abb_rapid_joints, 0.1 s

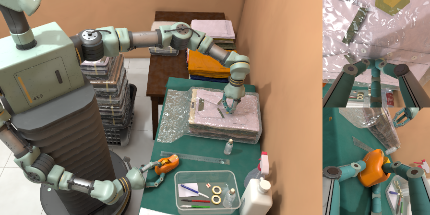R joints 27 -7 -47 56 116 -52 -21, 433 259 33, 3 99 -16, 87 5 49, 41, tips 0 -31 147, 20 11 144, -28 17 147. L joints 80 75 -100 51 -95 82 33, 418 686 121, 12 -9 -99, 10 99 -7, 0, tips 0 5 147, 5 -5 147, -7 -5 148. Torso joints 385. Camera 938 -85 1101, -55 39 -74, 58 81 0
T_ROB_R: MoveAbsJ [26.9,-6.7,-47.0,56.3,116.4,-52.2,-21.3], vmax, fine, tool0;
T_ROB_R: g_MoveTo 41.1;
T_ROB_R: Set_thumb [0.0,-30.6,146.5];
T_ROB_R: Set_index [19.6,11.4,144.0];
T_ROB_R: Set_middle [-27.9,16.5,146.5];
T_ROB_L: MoveAbsJ [79.9,75.0,-100.1,50.6,-94.6,81.8,32.8], vmax, fine, tool0;
T_ROB_L: g_MoveTo 0.0;
T_ROB_L: Set_thumb [0.0,4.8,146.9];
T_ROB_L: Set_index [5.3,-4.8,146.6];
T_ROB_L: Set_middle [-7.2,-5.0,148.1];
Set_torso [384.8];

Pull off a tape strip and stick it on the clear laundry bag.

T_ROB_R: MoveAbsJ [27.1,-6.7,-47.3,56.3,116.0,-52.0,-20.9], vmax, fine, tool0;
T_ROB_R: g_MoveTo 26.6;
T_ROB_R: Set_thumb [-1.0,-14.2,140.2];
T_ROB_R: Set_index [17.8,8.3,144.2];
T_ROB_R: Set_middle [-10.9,-2.4,136.6];
T_ROB_L: MoveAbsJ [79.7,74.8,-100.2,50.1,-94.4,81.9,32.4], vmax, fine, tool0;
T_ROB_L: Set_thumb [0.0,-0.2,144.6];
T_ROB_L: Set_index [-0.5,-0.3,142.9];
T_ROB_L: Set_middle [1.6,0.4,143.0];
